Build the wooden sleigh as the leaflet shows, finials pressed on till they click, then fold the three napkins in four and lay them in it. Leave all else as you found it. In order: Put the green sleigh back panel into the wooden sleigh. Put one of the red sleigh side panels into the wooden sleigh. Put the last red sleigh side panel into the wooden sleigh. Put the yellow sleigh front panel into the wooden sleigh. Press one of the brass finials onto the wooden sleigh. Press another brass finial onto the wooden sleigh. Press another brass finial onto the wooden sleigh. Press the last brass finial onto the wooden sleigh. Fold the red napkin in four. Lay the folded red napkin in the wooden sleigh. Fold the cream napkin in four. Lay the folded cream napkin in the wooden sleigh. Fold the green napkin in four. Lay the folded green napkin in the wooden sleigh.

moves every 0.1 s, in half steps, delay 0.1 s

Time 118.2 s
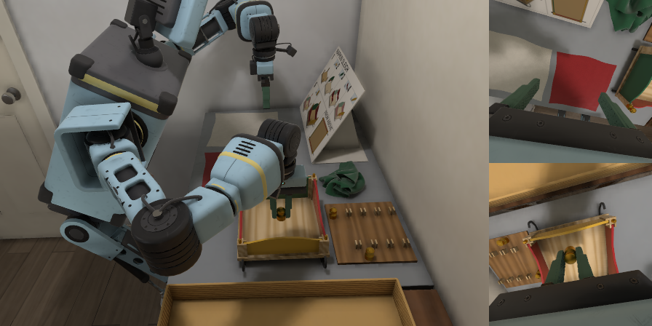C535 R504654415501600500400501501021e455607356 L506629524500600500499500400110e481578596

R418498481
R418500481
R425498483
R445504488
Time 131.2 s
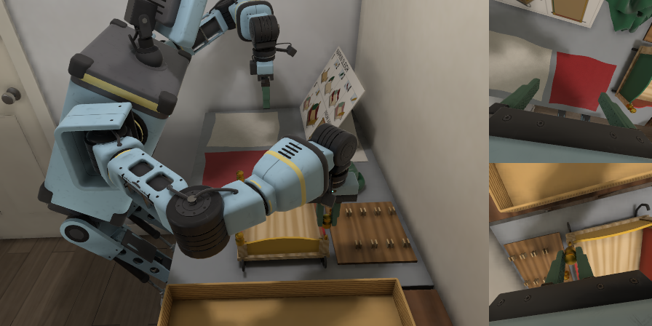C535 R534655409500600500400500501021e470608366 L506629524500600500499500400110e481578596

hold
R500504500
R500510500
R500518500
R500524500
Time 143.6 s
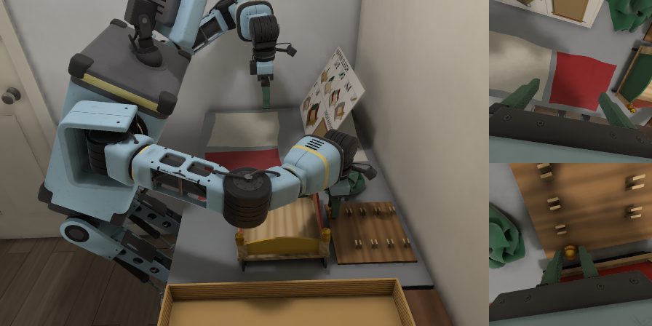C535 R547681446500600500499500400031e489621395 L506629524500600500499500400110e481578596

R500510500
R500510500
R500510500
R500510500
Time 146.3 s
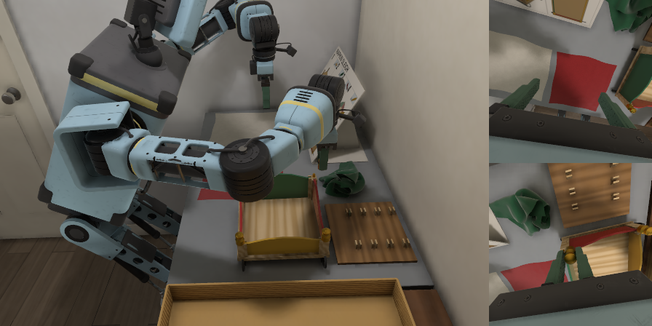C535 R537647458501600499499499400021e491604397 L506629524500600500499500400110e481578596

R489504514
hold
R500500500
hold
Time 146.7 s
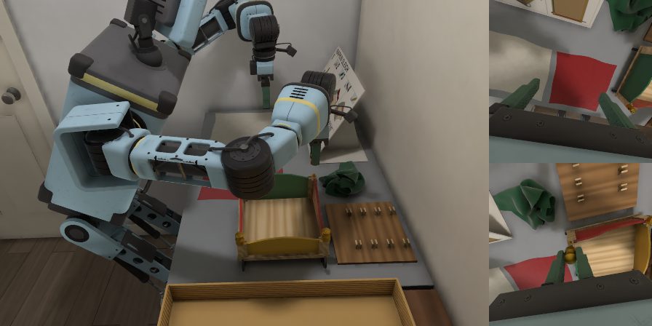C535 R535647461500600500499500400021e492605398 L506629524500600500499500400110e481578596

R500502500
R500506500
R500510500
R500516500
R500522500
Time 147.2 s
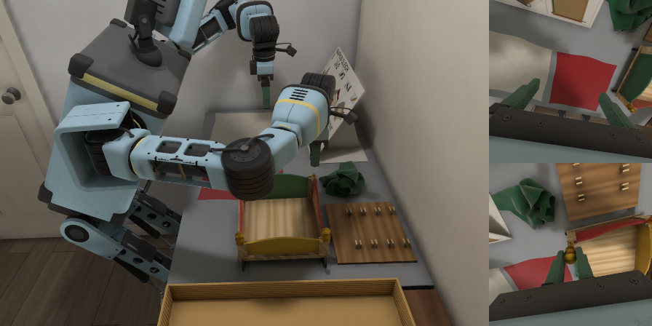C535 R535650461500600500499500400021e492606398 L506629524500600500499500400110e481578596

R500526500
R500526500
R500520500
R500514500
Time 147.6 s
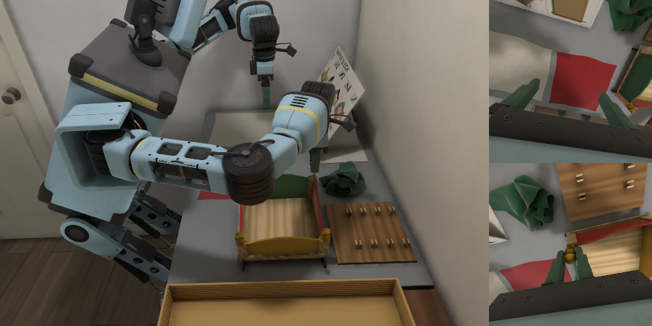C535 R535655461500600500499500400021e491608397 L506629524500600500499500400110e481578596

hold
hold
R500500500
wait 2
R500502500
R500504500
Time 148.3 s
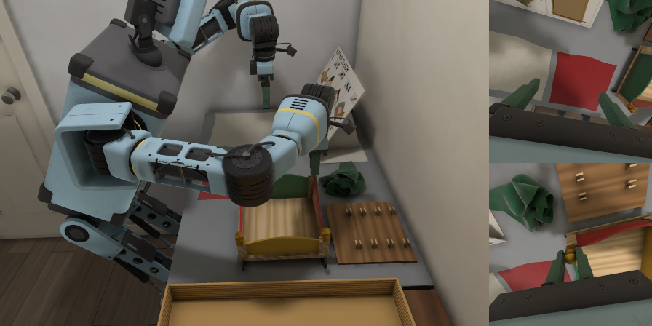C535 R535656461500600500499500400021e491609397 L506629524500600500499500400110e481578596

R499506499
R500506500
R500506500
R500506500
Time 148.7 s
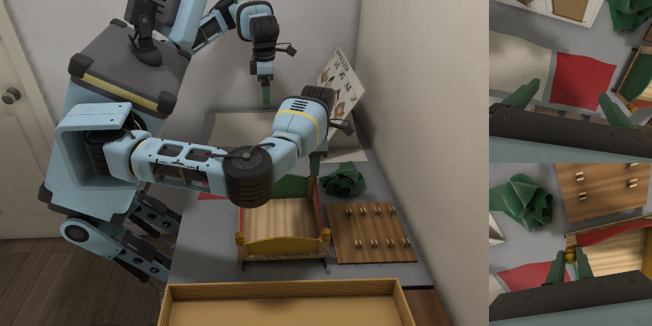C535 R535657461500600500499500400021e491610397 L506629524500600500499500400110e481578596

R500506500
R500506500
R500504500
R500504500
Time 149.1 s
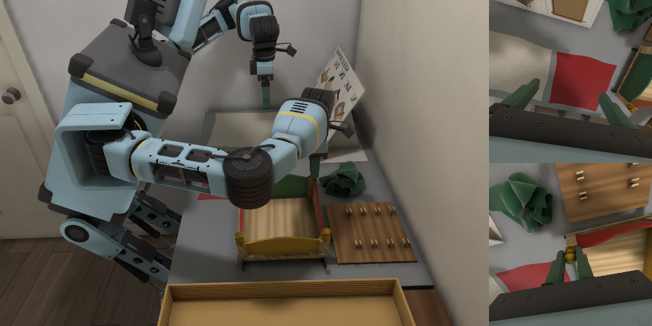C535 R535658461500600500499500400021e491610397 L506629524500600500499500400110e481578596

R500506500
R500506500
R500508500
R500510500
R500500500
hold
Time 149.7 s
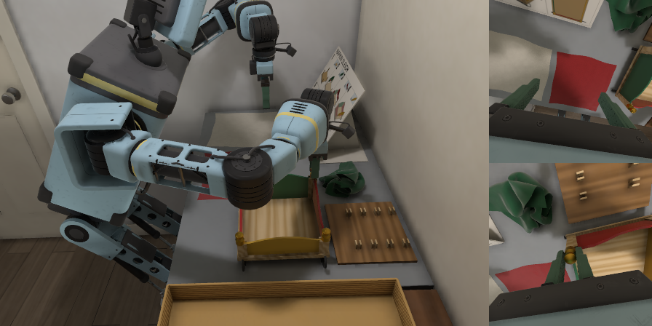C535 R535659461501600500499500400021e491610397 L506629524500600500499500400110e481578596

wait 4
R500504500
R500508500
R500514500
R501518499
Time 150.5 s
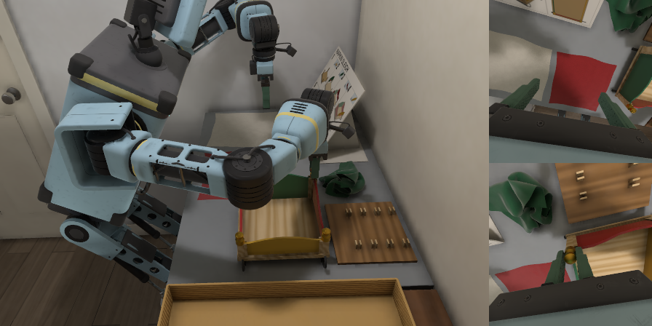C535 R535659461501600500499500400021e491611397 L506629524500600500499500400110e481578596

R501520499
hold
R500520500
hold
R500522500
hold
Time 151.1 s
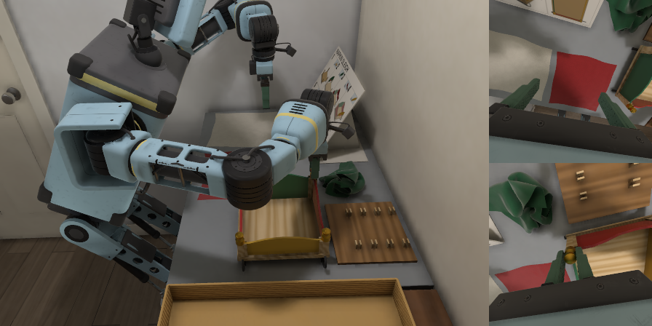C535 R535659461501600500499500400021e491611397 L506629524500600500499500400110e481578596

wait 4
R501508499
R501514499
R500512500
R500508500
R500506500
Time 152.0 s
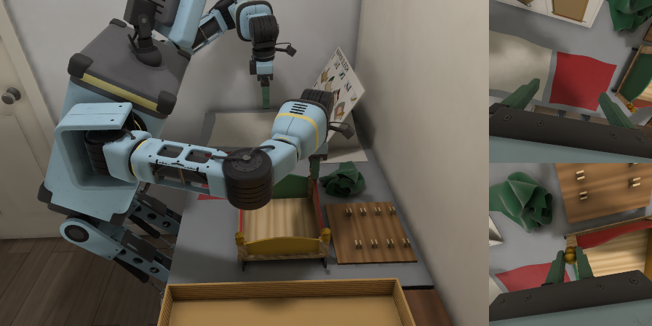C535 R535659461501600500499500400021e491611397 L506629524500600500499500400110e481578596

R500504500
hold
R501502499
hold
hold
hold
R500500500
R500498500
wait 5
R500498500500500500511
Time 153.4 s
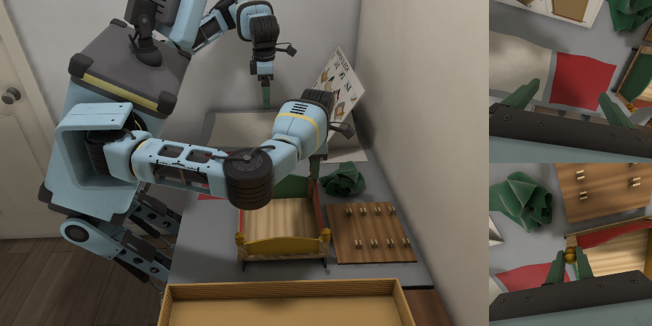C535 R535659461500600500499500400021e491611397 L506629524500600500499500400110e481578596

hold
hold
hold
R500494500
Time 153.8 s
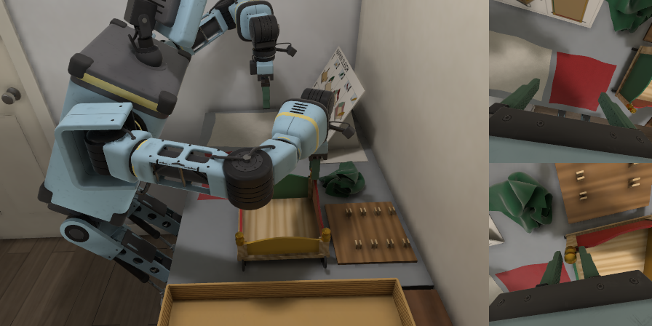C535 R535659461500600500499500400032e491611397 L506629524500600500499500400110e481578596

R500482500
R500464500500500500503
R500446500
R500436500500500500511
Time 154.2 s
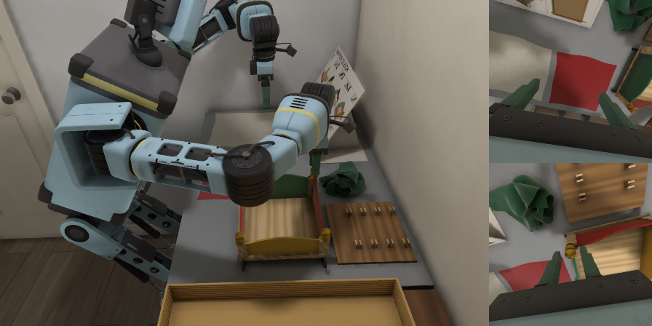C535 R535651461500600500499500400035e491607397 L506629524500600500499500400110e481578596

R500432500
R500440500500500500504
R500456500
R500474500
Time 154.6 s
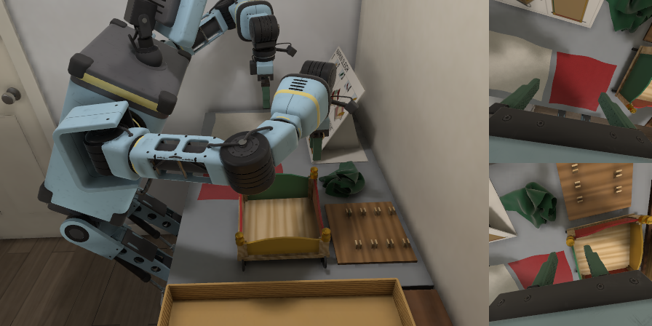C535 R535639461501600500499500400050e492601399 L506629524500600500499500400110e481578596

R500490500
hold
hold
B499500501
B493496506
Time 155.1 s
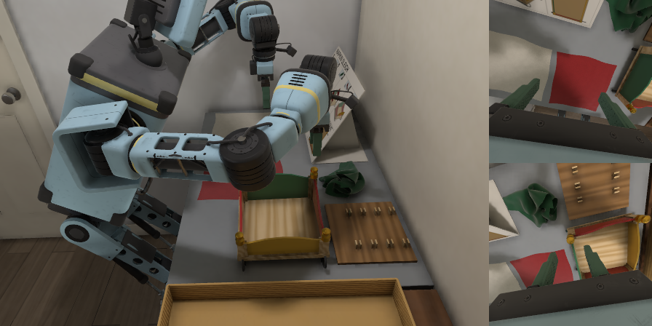C535 R535638461501600500499500400050e492600399 L506629524500600500499500400110e480578596

B481489516
B467481528
B457475536
B451472541
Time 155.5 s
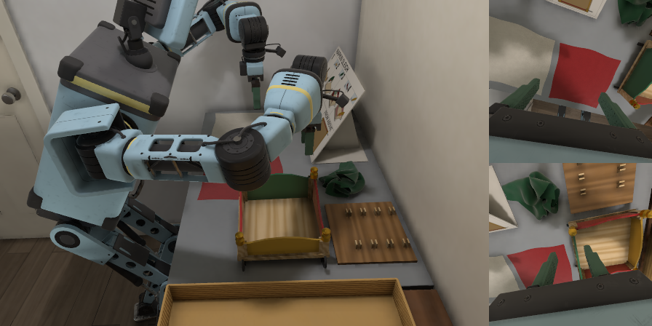C535 R525638465501600500506500400050e486600399 L491629525500600500506500400110e461578595

B451471541
B455474538
B464479531
B476486521
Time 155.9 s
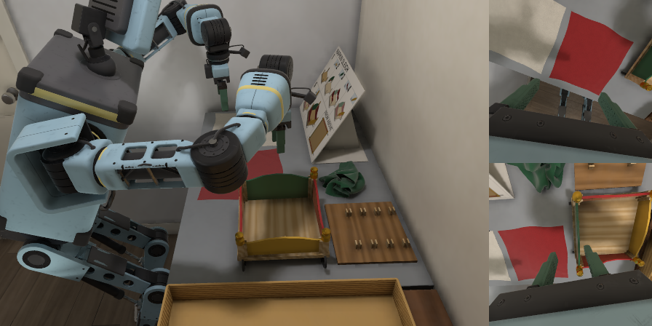C535 R507637467501600500517500402050e477600398 L467629523500600500518500402110e429578590

R506502503 B490494510
hold
hold
hold
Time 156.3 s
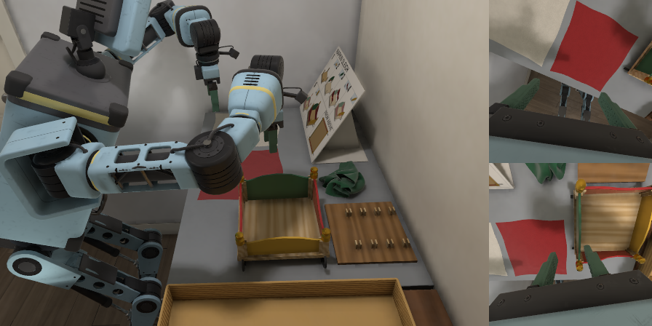C535 R506638468501600500519500402050e476600398 L465629524500600500519500402110e425578589

hold
hold
hold
hold
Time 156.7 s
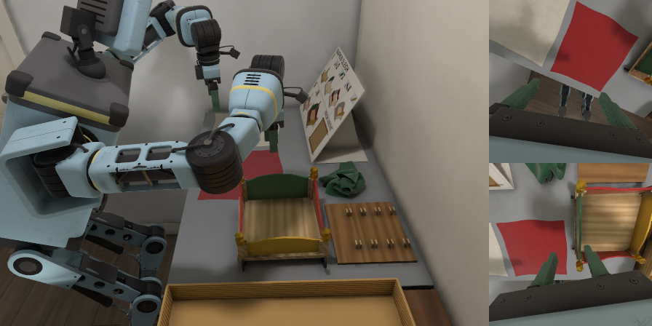C535 R506637468501600500519500402050e476600398 L465629523500600500519500402110e425578589

R497502503500506500500 L501504501500506500500
R492502506500514500500e500492503 L506506503500514500494
R487506510500524500500e500492503 L509510506500524500500
R485508513500530500500e502498507 L513514507500530500496
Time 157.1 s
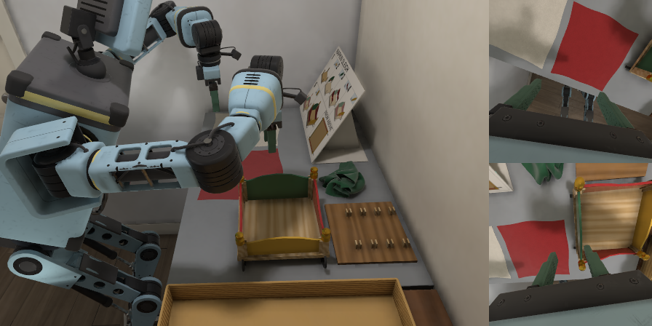C535 R504638469501600500509500400050e476599398 L466630524500600500509500400104e426580589

R482510516500534500500e502504507 L514518508500534500500
R480508517500536500500e502498510 L516518507500536500495
R480510517500538500500 L514520508500538500500
R480508517500538500503 L516518510500538500496
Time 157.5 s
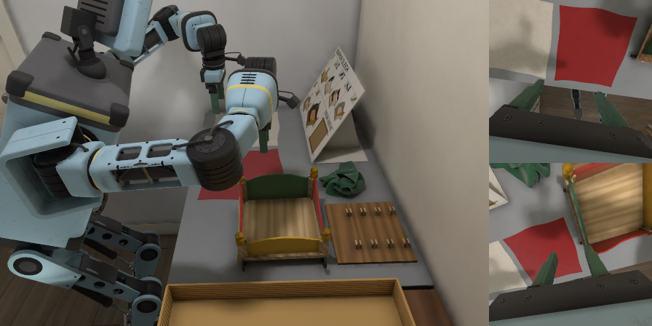C535 R500640473501600500483500402050e476599400 L469634526500600501483501401095e427583590

R482510516500538500500 L514518508500538500500
R482510516500538500500 L516518507499538499495
R480510517500538500500 L516518507499538499500
R480510517501538501500 L516518510500538500496e503508500
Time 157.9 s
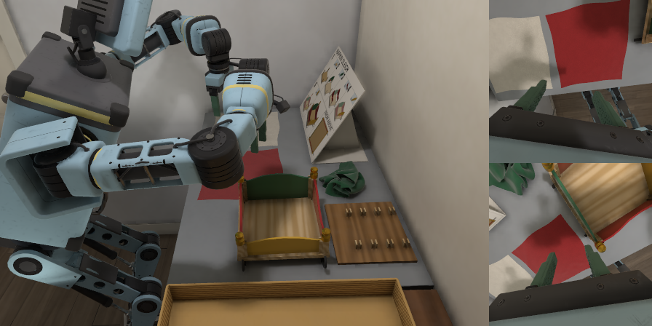C535 R496642476501600500456500410053e476600402 L472638527500600500456500410086e428588591

R480508517501536501500 L514518508500538500500
R482508516500536500500 L514518508500536500495
R480510517500538500500 L514518508500536500500
R480510517500538500503 L516518510500538500496
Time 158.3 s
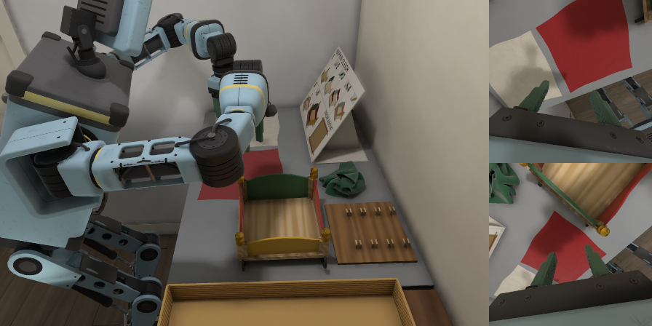C535 R492644480500600500433500426053e477601404 L475642529500600500433500426077e429590591

R480510517500538500500 L516518507500538500500
R482510516500538500500 L514520508500536500495
R480518512500538500500 L514526508500538500500
R482528507500536500500 L514534508500538500496e504514499
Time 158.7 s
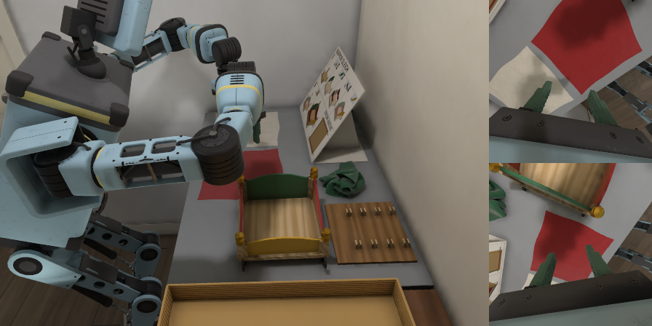C535 R488647483500600500414500448056e477602407 L478647531500600500415500448068e430594591

R482542502500536500500e501518499 L513544507500538500500
R483552497500538500500e500520492 L511552506499536499496
R483558495500538500500 L510558507499536499500
R483560495500538500500 L511560508500538500497
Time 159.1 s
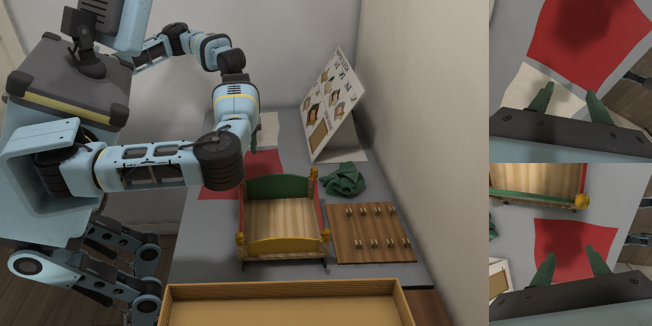C535 R484657483500600500404500474056e477607406 L481657533500600500404500473060e430599591

R484558493500536500500 L511558508500536500500
R486552495500532500500 L510552507500532500500
R486542495500526500500 L507542504500526500500
R491528497500518500500 L506528503500518500500
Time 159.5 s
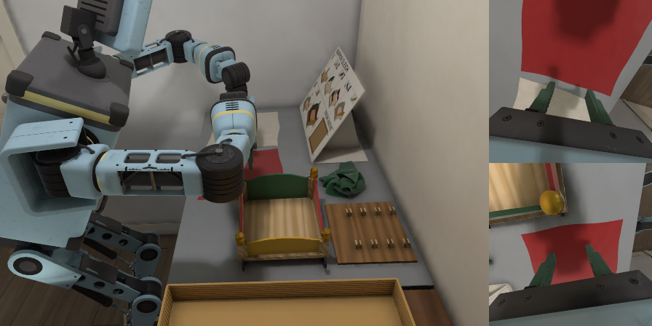C535 R481668482500600500400500497056e477613404 L483669534500600500400500497057e431605590

R496514499500510500500 L501514501500510500500
L500504500499504499497
L500500500499500499497
hold
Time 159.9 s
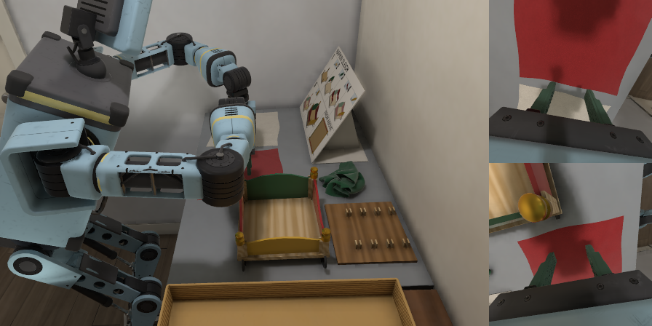C535 R480670481500600500400500502056e477614404 L483670534500600500400500502054e431606591

hold
hold
R500510497 L499508499
R501520493 L496520499
R501536490 L493536499503500500500
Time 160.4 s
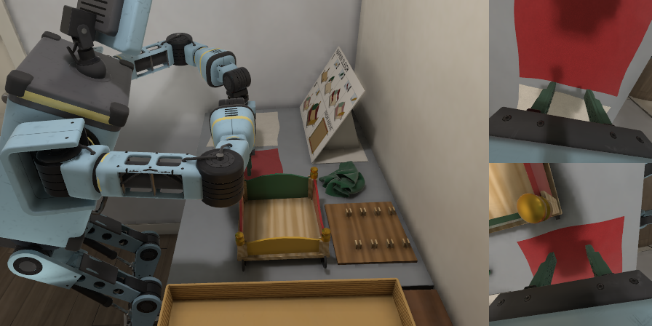C535 R480672481500600500400500502056e476615403 L483672534500600499400500502054e431607591

R501546490 L492546500
R500554492 L493552502
R500552494 L496552501e500518500
R500542497 L500540500
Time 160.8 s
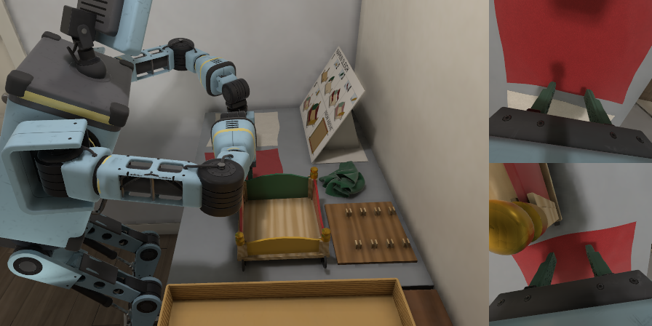C535 R480683479500600500400500502056e476621402 L482683534500600501400500502054e431612590

R500528500 L500526500
L500514500
R500504500
hold
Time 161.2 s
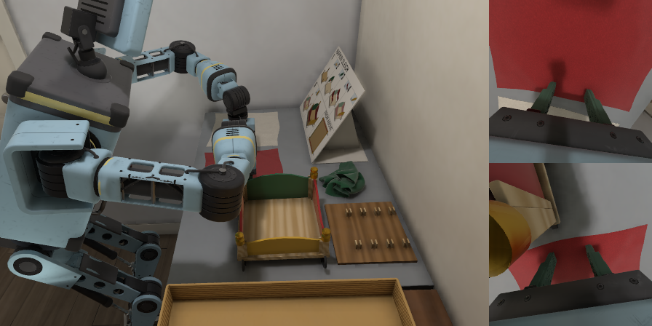C535 R480687479500600500400500502056e475623402 L482687534500600501400500502054e432613590

R500500500500498500500
R500500500
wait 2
R500502500 L500502500
R500506500 L500506500
